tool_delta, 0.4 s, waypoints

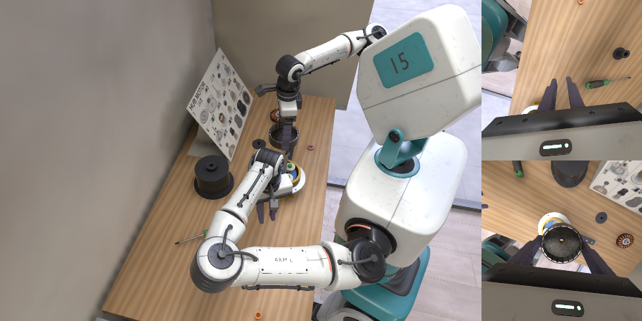R 113 801 811, -1 100 1, -1 -1 100, 100. L 45 890 548, 0 100 0, -96 0 -27, 25. Base. Camera 1052, -3 75 66, 100 4 0

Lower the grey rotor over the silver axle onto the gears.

R490471505501500500490 L500500500
